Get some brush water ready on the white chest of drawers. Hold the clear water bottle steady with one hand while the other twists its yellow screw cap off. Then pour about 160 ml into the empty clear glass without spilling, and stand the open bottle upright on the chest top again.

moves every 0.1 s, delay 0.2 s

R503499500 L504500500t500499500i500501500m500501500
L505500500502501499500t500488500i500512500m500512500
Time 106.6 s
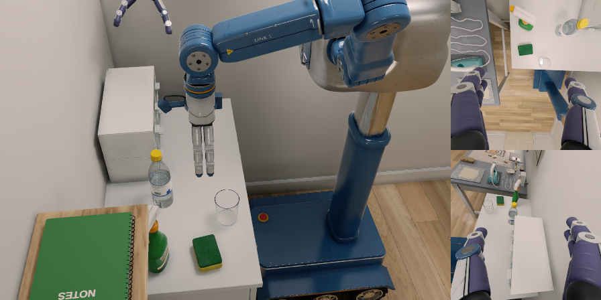C545 R442666541493556417404474490126t500425646i512574647m488574647e524596596 L488668421499600499492501600126t500575645i512426647m488426647e574593431

L503504503506504499500i500512500m500512500
L500511507512510500500t500490500i500511500m500511500
L498519512518515500500t500493500i500504500m500504500
L497523516521519502500t500494500i500504500m500504500
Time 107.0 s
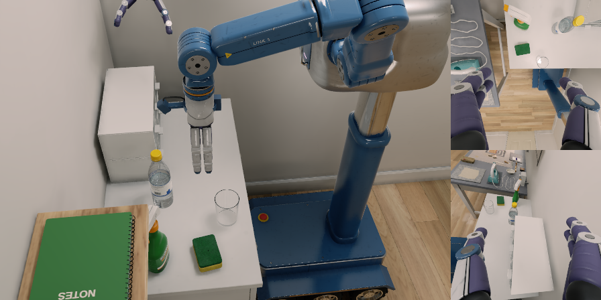C545 R442666542493556417404474490126t500425646i512574647m488574647e524596596 L488670422500600506497495600110t500564646i512437647m488437647e573594430

L496526519524520505500i500504500m500504500
L496528521525519508500t500501500
L496529522525517511500t500500499i500502500m500502500
L496531523525515514500t500499500i500503500m500503500
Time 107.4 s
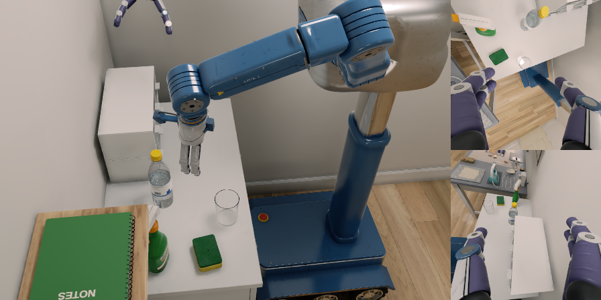C545 R442666541493556417404474490126t500425646i512574647m488574647e524596596 L484680431502593537525464590098t500558646i512442647m488442647e567601425

L496533524525513516500t500487501i500511501m500511501
L496534522524510516500t500495500i500504500m500504500
L496533519522506516500t500502499i500498499m500498499
L496533516519503516500t500506499
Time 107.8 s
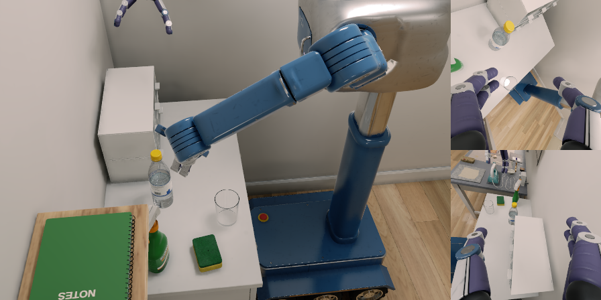C545 R442666541493556417404474490126t500425646i512574647m488574647e524596596 L481694442497573568553443563087t500552646i512449647m488449647e560611419

L495534514518502516500
L493535513516500517500i500498500m500498500
R502499501 L491535512515498519500
L490534510513496521500
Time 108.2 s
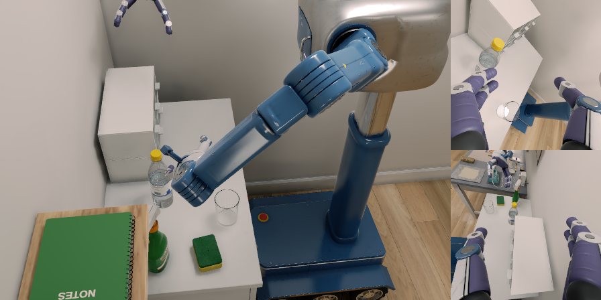C545 R442666541493556417404474490126t500425646i512574647m488574647e524596596 L476708450487549586570442543095t500557645i512445646m488445646e549624416

L489533509511494523500
L489530507509492524500
L490528505507489526500
L490531502503486527500
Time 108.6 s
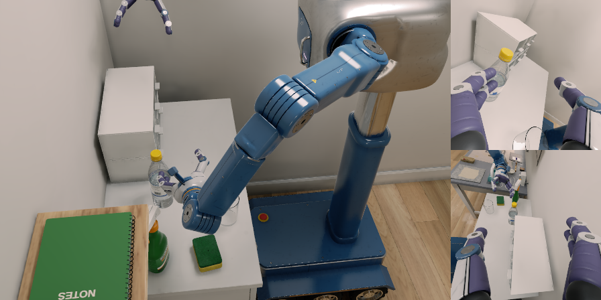C545 R442666541493556417404474490126t500425646i512574647m488574647e524596596 L470723454470525592583459538096t500557645i512444646m488444646e537639420

L488537500500483527500
L489540503498485522500
L491539507497489515500
L494529510498493508500
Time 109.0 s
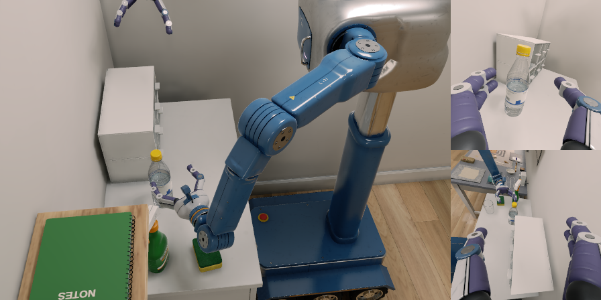C545 R442666541493556417404474490126t500425646i512574647m488574647e524596596 L464737454446505584584490554096t500557645i512444646m488444646e529657425

L497518510500497504500
L500507507500499502500
hold
L503499501
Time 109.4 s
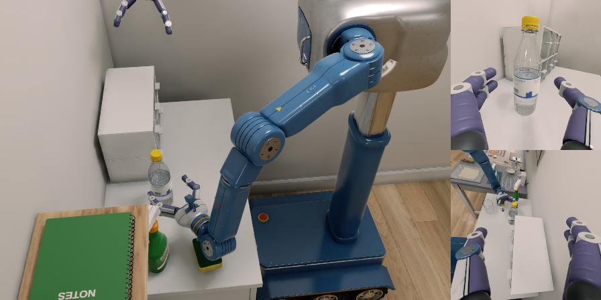C545 R442666542493556417404474490126t500425646i512574647m488574647e524596596 L460749457439500580580500561096t500557645i512444646m488444646e525673433

hold
hold
hold
hold
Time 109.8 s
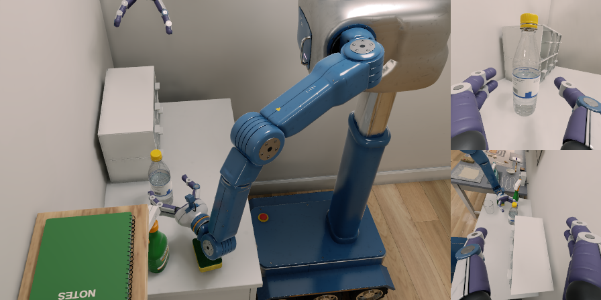C545 R442666541493556417404474490126t500425646i512574647m488574647e524596596 L460749458439500579579501561096t500557645i512444646m488444646e524674434

L503498500
L504497500
hold
hold
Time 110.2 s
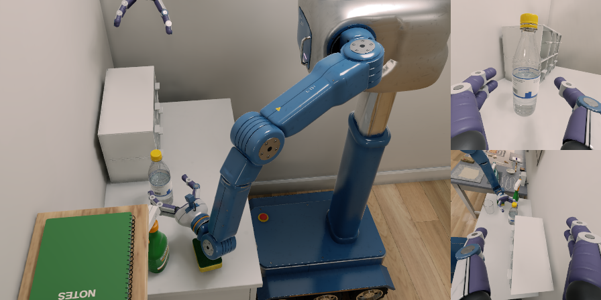C545 R442666541493556417404474490126t500425646i512574647m488574647e524596596 L460749458439500579579500561096t500557645i512444646m488444646e524674434

L502499501t500498500i500502500m500502500
L499500504t500494500i500505500m500505500
L495502510i500505500m500505500
L490505518i500505500m500505500
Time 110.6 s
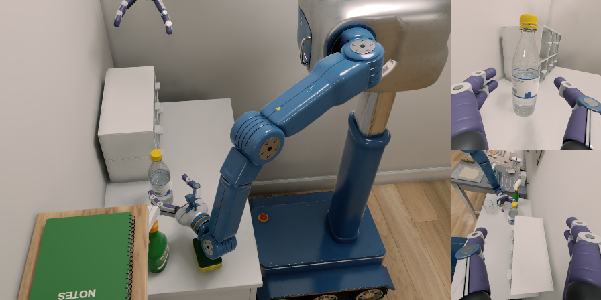C545 R442666541493556417404474490126t500425646i512574647m488574647e524596596 L460749458439500579579500561094t500556645i512445646m488445646e524674434

L486507524500499499500i500505500m500505500
L483506527t500499500
L482504528t500498500
L484502525t500501500
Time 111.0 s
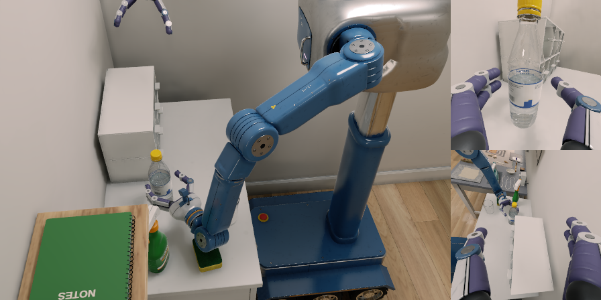C545 R442666541493556417404474490126t500425646i512574647m488574647e524596596 L454752466439500579579500561083t500551645i512451646m488451646e522677439

L487500521t500495500i500506500m500506500
L492499515499500500500t500498500i500501500m500501500
L497499509t500493500i500505500m500505500
L500499504t500501500i500498500m500498500
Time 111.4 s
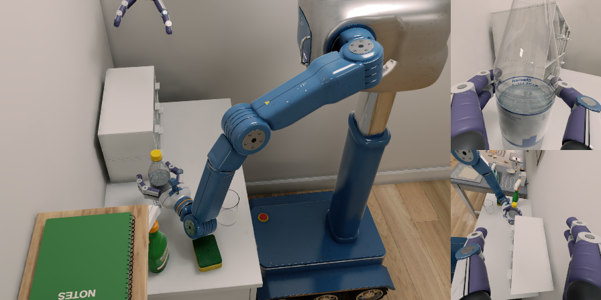C545 R442666541493556417404474490126t500425646i512574647m488574647e524596596 L446753476439500579579500561077t500549645i512455646m488455646e518679447

Lt500501500
L503498500
hold
Lt500489500i500510500m500510500
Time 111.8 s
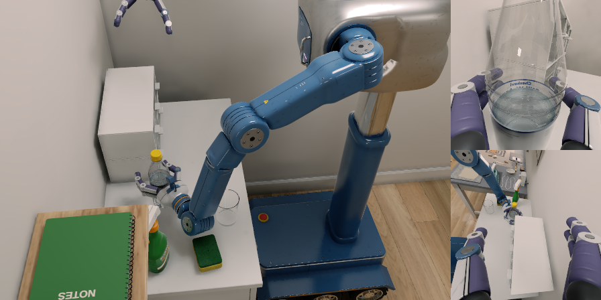C545 R442666541493556417404474490126t500425646i512574647m488574647e524596596 L445753478439500579579500561077t500548645i512454646m488454646e518680449

Lt500473500i500519501m500519501
Lt500475501i500517502m500517502
Lt500477500i500517501m500517501
Lt500486500i500517500m500517500
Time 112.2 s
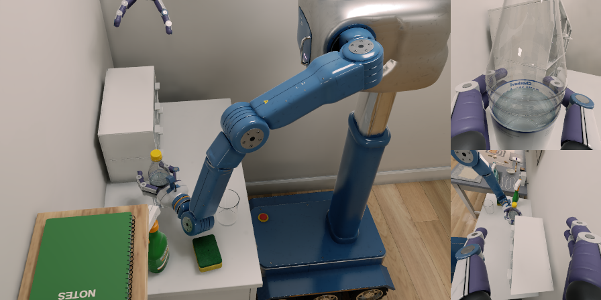C545 R442666541493556417404474490126t500425646i512574647m488574647e524596596 L445753478439500579579500561049t500531646i512465647m488465647e518680449

Lt500491499i500517498m500517498
Lt500495499
Lt500493498i500513497m500512497
Lt500491497i500514497m500513497
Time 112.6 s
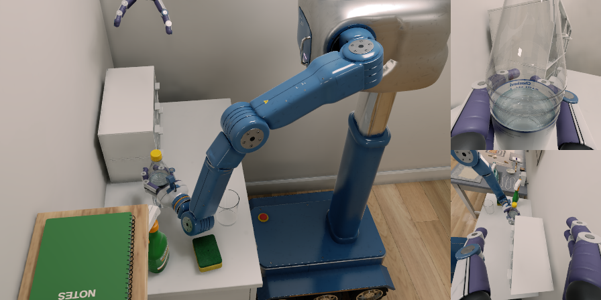C545 R442666541493556417404474490126t500425646i512574647m488574647e524596596 L445753478439500579579500561014t500515646i512484647m488484647e518680449

Lt500489496i500514497m500513497
Lt500488496i500510498m500510499
Lt500487496i500505500m500504501
Lt500487495i500498501m500498502
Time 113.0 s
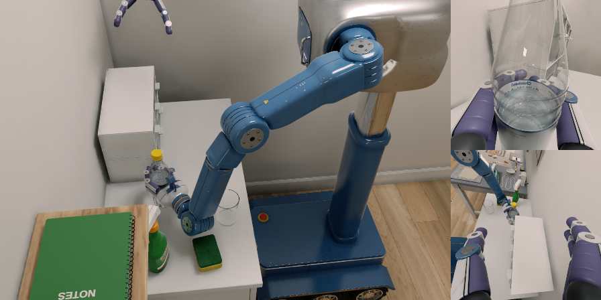C545 R442666541493556417404474490126t500425646i512574647m488574647e524596596 L445753478439500579579500561003t500514646i512494645m488494645e518680449

Lt500494498i500503499m500504498
Lt500481491i500516492m500518491
Lt500470481i500527484m500528483
Lt500466477i500527484m500527484
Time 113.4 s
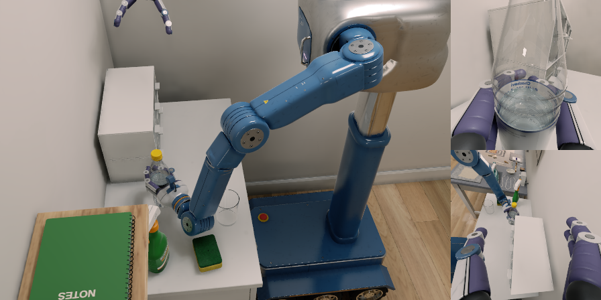C545 R442666541493556417404474490126t500425646i512574647m488574647e524596596 L445753478439500579579500561002t500512645i512493646m488493647e518680449

Li500520489m500521489
Lt500471481i500518491m500518491
hold
hold
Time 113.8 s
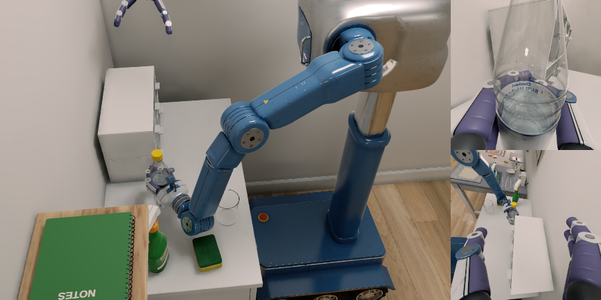C545 R442666542493556417404474490126t500425646i512574647m488574647e524596596 L445753478439500579579500561000t500507642i512501642m488500642e518680449

R504501501500503496500t500511500i500488500m500488500 L504495500
R505503502501506490500t500512500 L506490500
R507507503503512481500t500511499i500490499m500490499 L509484502499503499500
R509510504504517474500t500507499i500490499m500490499 L515481505497506498500
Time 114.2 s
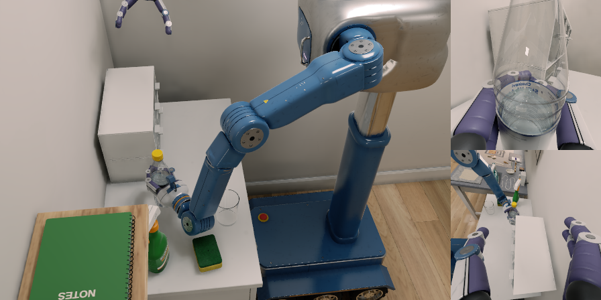C545 R442667542494556418403478493118t500431646i512567647m488567647e524596596 L446753478439500579579500561000t500507642i512500642m488500642e518679449

R510511505505520470500t500506500i500489500m500489500 L524481508496509497500
R510512505505521470500t500506500i500488500m500488500 L532485512495513497500
R510512504506522470500t500506500i500488500m500488500 L532490519495516497500
R510513504506523470500t500507500i500488500m500488500 L530493525495517497500
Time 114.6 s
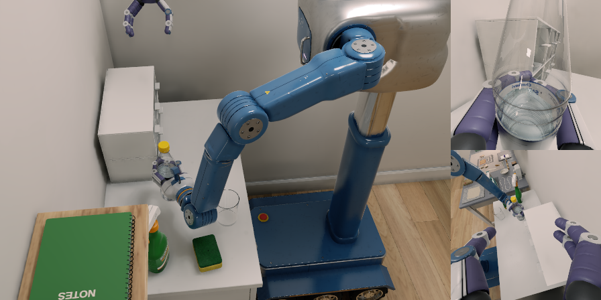C545 R445672543497563422403516517095t500442646i512553647m488553647e525596595 L453746481446505584584499554000t500507642i512502642m488501642e516669446

R509513505506524471500t500508500i500488500m500488500 L524495531495516498500
R509513506507524471500t500509500i500490500m500490500 L520496537495516499500
R510512506508525471500t500509500i500495500m500495500 L516497541495515499500
R510512505508525473500t500509500i500496500m500496500 L513498541496512499500
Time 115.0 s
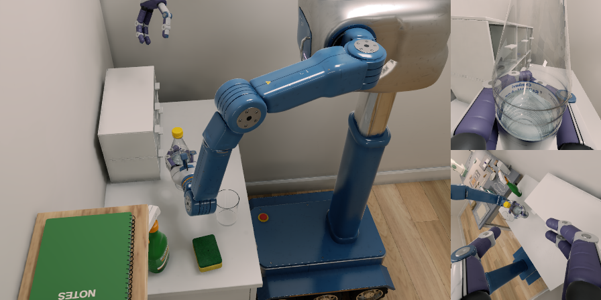C545 R448678545501570429430552550072t500450646i512539647m488539647e524596594 L464744492468512594595499533000t500507642i512502642m488501642e515661447

R510513505508527473500t500509500 L511500543497510498500
R510513505509527474500t500503500i500496500m500496500 L509502542497507498500
R510513505509527475500t500515498i500487498m500487498 L506503542498504497500
R511513505510528475500t500505499i500497499m500497499 L505504543499502496500
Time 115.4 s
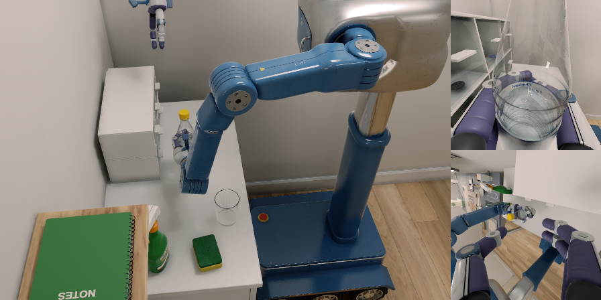C545 R451684547505577436479564574057t500461646i512534647m488534647e524597592 L469744510484517597599499516000t500507642i512502642m488501642e511657458

R510512505510528477500t500501500i500503500m500503500 L503504542499500495500
R510511504511528478500 L503505542498500494500
R510511504511529478500 L503505542495501494500
R510510505512529479500 L502504540493501495500
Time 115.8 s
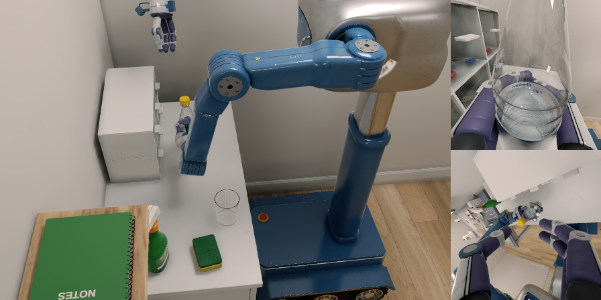C545 R455690549509583444533550580048t500466645i512531646m488531646e524597589 L470747529488519597599492514000t500507642i512502642m488501642e509658472

R510510505512529480500 L502502535492501496500
R510509505512529482500 L503501527492501496500
R509511504513530483500 L503500518494501497500
R510514502514530484500 L503499511496501499500
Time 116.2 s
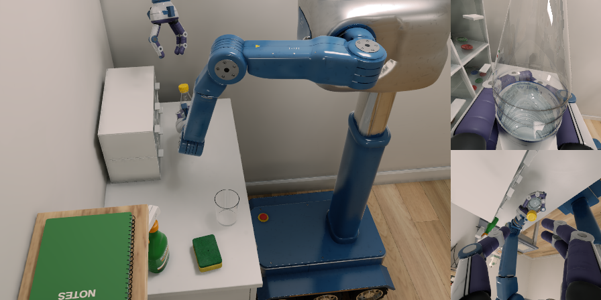C545 R458695552514588454575521563051t500465645i512533646m488533646e523597586 L470750545492529595598486513000t500507642i512502642m488501642e509656486

R511520499513528486500 L502498504
R510524497511523489500 L502498501498500500500
R508521496506514494500
R507515496502506497500
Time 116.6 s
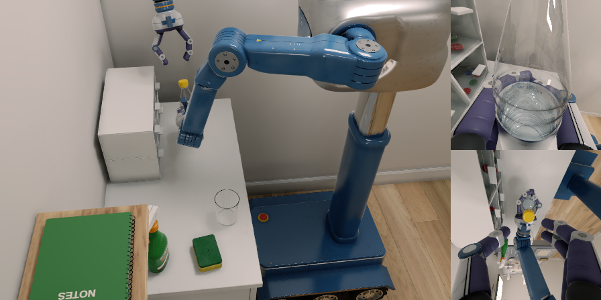C545 R462703553517592465596492527051t500465645i512533646m488533646e522599581 L470750549493534594598485513000t500507642i512502642m488501642e510654492

R505507498
L504497501
R503498500500500501500
hold
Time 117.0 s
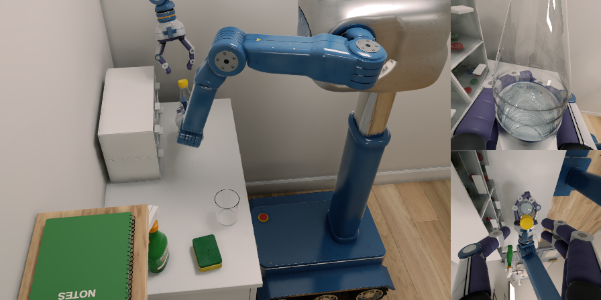C545 R463709551519592467598487518051t500465645i512533646m488533646e520602578 L470751549493535593598485513000t500507642i512502642m488501642e510654492

hold
hold
hold
hold
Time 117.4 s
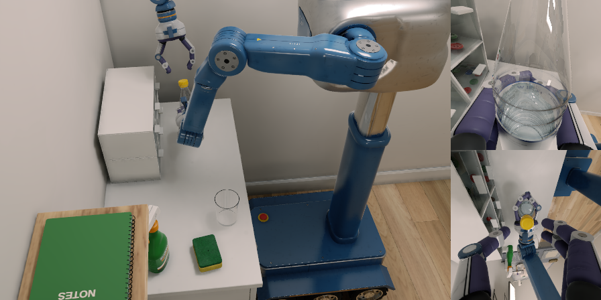C545 R463709552518593467598487517051t500465645i512533646m488533646e520601578 L470750548493535593598485513000t500507642i512502642m488501642e510654492

R504498499
hold
hold
hold
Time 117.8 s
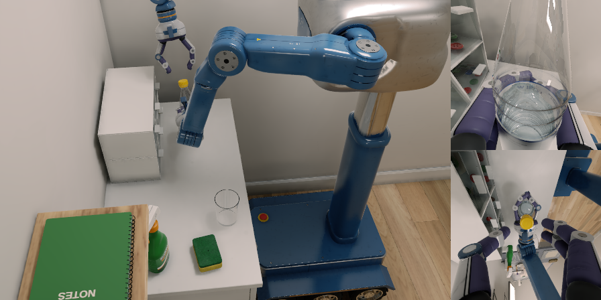C545 R464709551518593467598487518051t500465645i512533646m488533646e521601578 L470750549493535593598485513000t500507642i512502642m488501642e510654492

R504505497t500505500i500495500m500495500
R506512494500500501500
R508518491501500501500t500505500
R509520489501500501500t500508498i500494499m500494499
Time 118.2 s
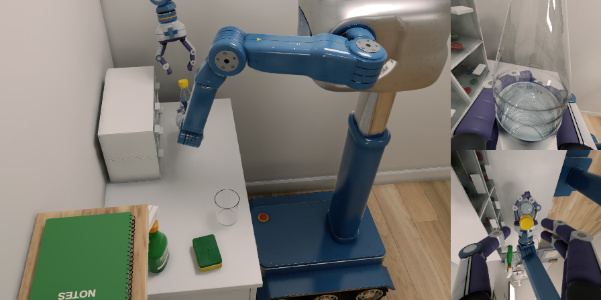C545 R464711551518593467598488518047t500467645i512531646m488531646e520601577 L470750549493535593598485513000t500507642i512502642m488501642e510654492

R507517491501500501500t500501500i500499500m500499500
R505511495t500509498i500494499m500494499 Li500517490m500516492
R504504498t500498501i500501501m500501501
hold
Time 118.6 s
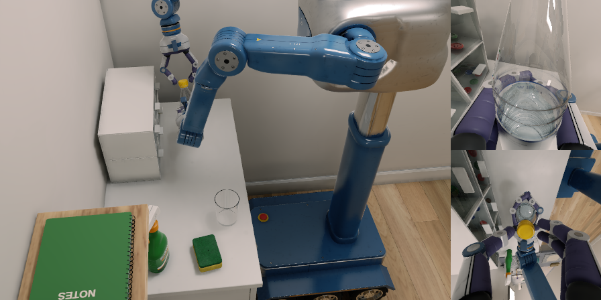C545 R466719547517594469598488517037t500473645i512527646m488527646e519605572 L470750548493535593598485513000t500507642i512502642m488501642e510654492

hold
hold
hold
Rt500505500i500495500m500495500
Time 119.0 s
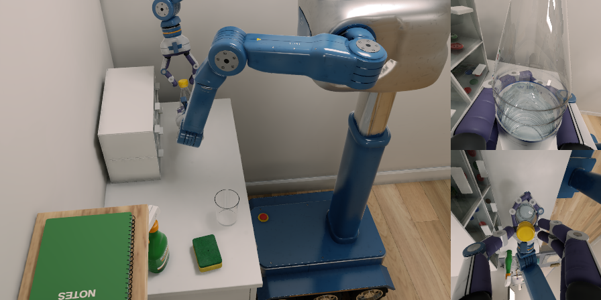C545 R466719547517594469598488517039t500472645i512527647m488527647e519605571 L470750549493535593598485513000t500506642i512502642m488501642e510654492

hold
Rt500505500i500494500m500494500
Rt500505500i500494500m500494500
Rt500505500i500495500m500495500
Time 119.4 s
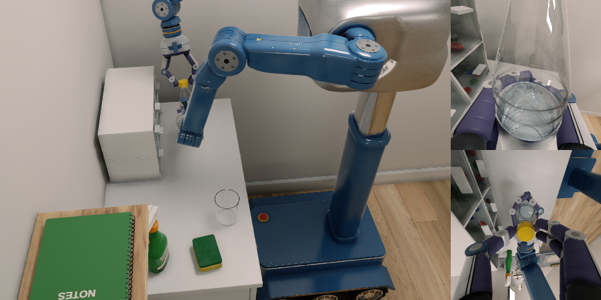C545 R466719547517594469598488517031t500476645i512523647m488523647e519605571 L470750549493535593598485513000t500506642i512502642m488501642e510654492

Rt500499500i500494500m500498500
Rt500499500i500494500m500499500
Ri500494499
Rt500509497i500495498m500493498
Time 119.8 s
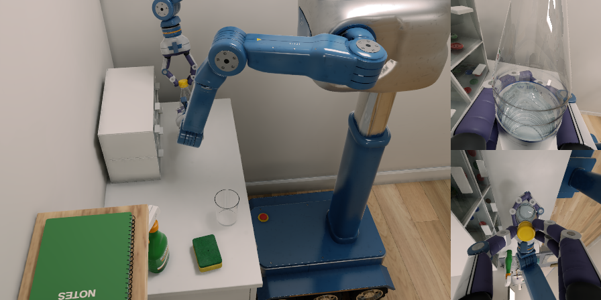C545 R466719547517594469598488517026t500476646i512518647m488521647e519605571 L470750548493535593598485513000t500506642i512502642m488501642e510654492

Rt500522491i500487494m500484494
Rt500532484i500479489m500476489
Rt500528487i500481491m500478491
Ri500482492
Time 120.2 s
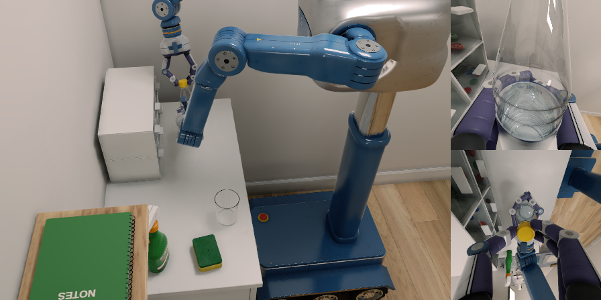C545 R466719547517594469598488517021t500479645i512515646m488519647e519605571 L470750549493535593598485513000t500506642i512502642m488501642e510654492

Rt500526488
hold
hold
Rt500514495i500491497m500489496
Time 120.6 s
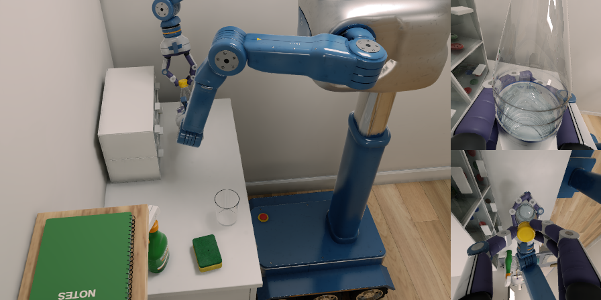C545 R466720547517594469598488517020t500479645i512514646m488519646e519605571 L470750549493535593598486513000t500506642i512502642m488501642e510654492

Rt500501500i500499500m500499500
Rt500498500i500502500m500502500
Rt500496500i500504500m500504500
hold
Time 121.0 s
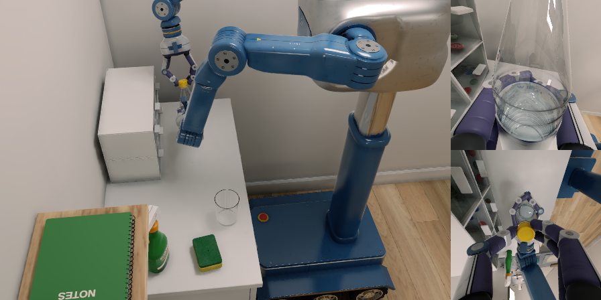C545 R466719547517594469598488517023t500477645i512515646m488520647e519605571 L470750548493535593598485513000t500506642i512502642m488501642e510654492

hold
Rt500501500i500502500m500502500
Rt500501500i500505500
hold
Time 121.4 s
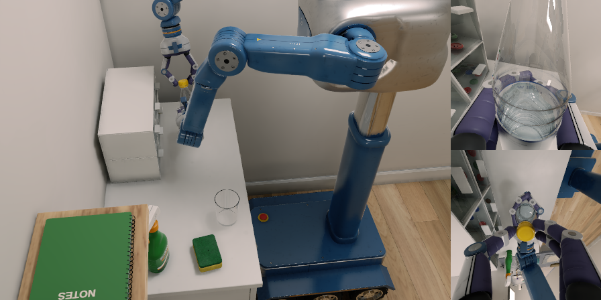C545 R466719547517594469598488517030t500474645i512519646m488523647e519605571 L470750548493535593598485513000t500506642i512502642m488501642e510654492

Ri500504500
R503499499499496502500t500499500
R502499499498489504500
R502498499497488505500
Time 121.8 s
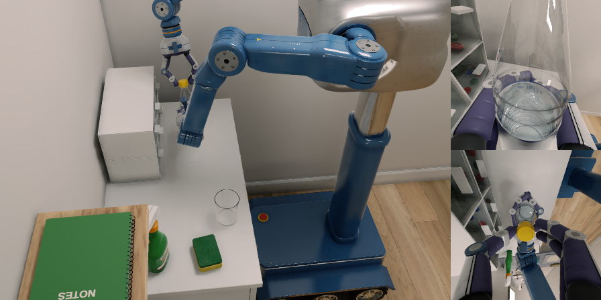C545 R466719547516594469598489518032t500475645i512523646m488525647e519605571 L470750548493535593598485513000t500506642i512502642m488501642e510654492

R503498499498493503500
hold
hold
hold
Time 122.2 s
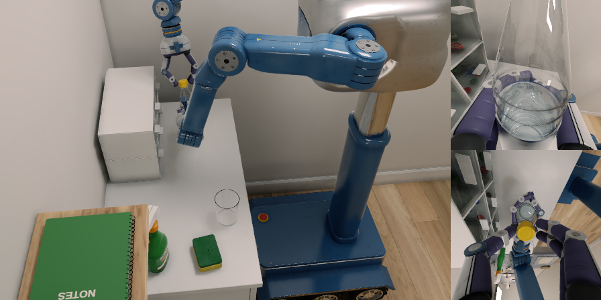C545 R466719547516594468595494530033t500474645i512524646m488525647e519605571 L470750549493535593598485513000t500506642i512502642m488501642e510654492

Rt500504500i500496500m500495500
hold
Rt500504500i500496500m500495500
R503499499t500499500i500496500m500495500
